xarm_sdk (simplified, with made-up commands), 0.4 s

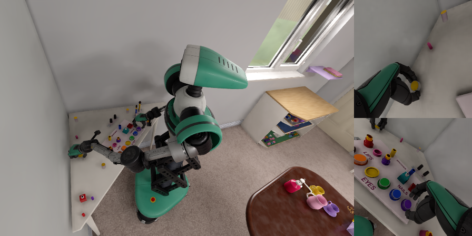R 228 -242 46, 1 -5 -100, 94 -34 3, 36, tips 15 20 125, 24 72 125, 6 71 126, -10 40 64, -21 40 58. L 589 -22 17, 0 0 -100, -94 35 0, 30, tips 15 -24 124, 24 -69 125, 7 -68 125, -10 -40 66, -21 -39 60. Base. Camera 292 571 1019, -28 -66 -70, -96 16 23
right.set_servo_cartesian([228.2, -241.5, 46.2, 178.4, 2.2, 70.2])
right.set_gripper_position(317)
right.move_thumb(15.1, 20.5, 124.5)
right.move_index(24.1, 71.6, 125.5)
right.move_middle(6.1, 70.9, 125.8)
right.move_ring(-10.3, 40.2, 63.8)
right.move_little(-21.4, 39.5, 57.5)
left.set_servo_cartesian([589.4, -21.7, 17.4, -179.8, -0.1, -110.3])
left.set_gripper_position(264)
left.move_thumb(15.3, -23.7, 124.1)
left.move_index(23.8, -69.2, 125.0)
left.move_middle(6.5, -67.7, 125.2)
left.move_ring(-9.9, -40.2, 65.7)
left.move_little(-21.0, -38.9, 59.5)
base.move(0.0, 0.0, 0.0)

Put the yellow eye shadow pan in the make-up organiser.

right.set_servo_cartesian([215.9, -255.0, 66.4, 179.2, 2.0, 85.5])
right.set_gripper_position(303)
right.move_thumb(15.2, 22.0, 124.5)
right.move_index(24.0, 71.8, 125.5)
right.move_middle(6.1, 71.1, 125.9)
right.move_ring(-10.3, 40.2, 65.7)
right.move_little(-21.3, 39.5, 59.4)
left.set_servo_cartesian([589.4, -21.2, 19.4, -179.7, 0.0, -110.3])
left.set_gripper_position(206)
left.move_thumb(15.4, -23.5, 124.3)
left.move_index(23.8, -63.9, 125.0)
left.move_middle(6.3, -65.6, 124.5)
left.move_ring(-9.9, -40.2, 65.2)
left.move_little(-21.2, -38.9, 59.1)
base.move(0.0, -0.1, 0.0)
